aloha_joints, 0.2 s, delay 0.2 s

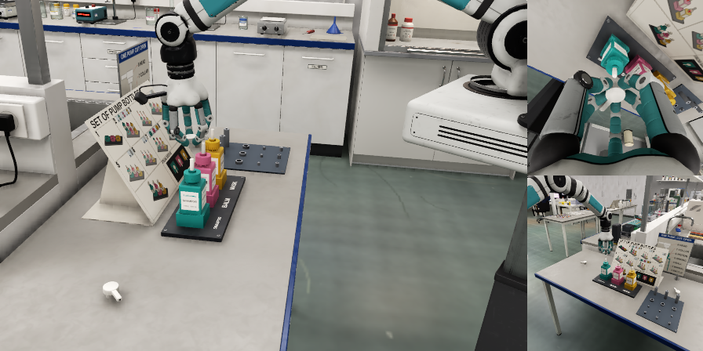R joints -29 56 68 -4 61 108, 638 305 230, -4 -10 -99, 24 -97 9, 24, tips 0 -19 145, 19 -6 145, 12 16 146, -11 17 145, -19 -5 145. Torso joints 868. Base. Camera -166 1035 633, 56 -71 -42, -77 -63 4
[-0.510, 0.973, 1.192, -0.076, 1.057, 1.878, 0.15, 0.000, -0.019, 0.145, 0.019, -0.006, 0.145, 0.012, 0.016, 0.146, -0.011, 0.017, 0.145, -0.019, -0.005, 0.145, 0.868, 0.000, 0.000, 0.000]

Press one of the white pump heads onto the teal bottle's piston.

[-0.531, 1.081, 1.073, -0.124, 1.142, 1.943, 0.05, 0.000, 0.010, 0.124, -0.021, 0.007, 0.110, -0.012, -0.018, 0.110, 0.013, -0.016, 0.111, 0.019, 0.007, 0.112, 0.868, 0.000, 0.000, 0.000]
